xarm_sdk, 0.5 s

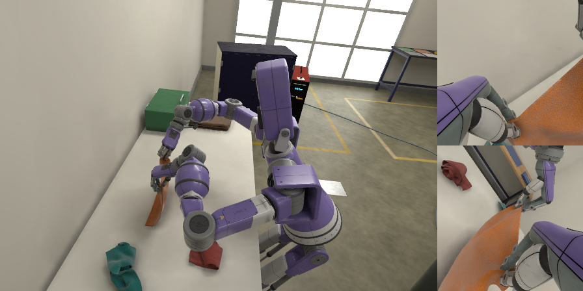R 553 -158 233, 39 2 -92, 2 100 3, 0, tips 16 38 125, 22 52 126, 2 48 125, -12 46 122. L 530 42 228, 14 0 -99, -99 0 -14, 0, tips 17 -41 125, 22 -53 126, 3 -45 125, -13 -47 121. Base. Camera 318 872 991, -1 -84 -54, -99 -5 9
right.set_servo_cartesian([552.5, -157.6, 233.1, 177.9, 22.9, 177.9])
right.set_gripper_position(0)
right.move_thumb(15.7, 37.9, 124.9)
right.move_index(22.5, 52.3, 126.3)
right.move_middle(2.0, 48.0, 125.0)
right.move_ring(-12.4, 46.4, 121.8)
left.set_servo_cartesian([530.4, 42.0, 227.9, -171.7, 0.1, -89.9])
left.set_gripper_position(0)
left.move_thumb(16.5, -41.1, 125.0)
left.move_index(21.8, -53.1, 126.5)
left.move_middle(2.9, -45.5, 124.9)
left.move_ring(-12.7, -46.8, 121.4)
base.move(0.0, 0.0, 0.0)

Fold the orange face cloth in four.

right.set_servo_cartesian([516.3, -157.3, 204.5, 178.0, 20.5, 178.0])
right.move_thumb(19.7, 76.5, 104.5)
right.move_index(17.8, 26.4, 113.3)
right.move_middle(5.3, 37.8, 119.0)
right.move_ring(-12.4, 47.2, 121.8)
left.set_servo_cartesian([493.9, 41.8, 194.9, -174.3, 0.1, -89.9])
left.move_thumb(19.8, -78.8, 104.1)
left.move_index(18.6, -28.3, 114.2)
left.move_middle(5.5, -36.0, 119.2)
left.move_ring(-12.7, -46.7, 121.4)
base.move(-0.1, -0.1, 0.0)
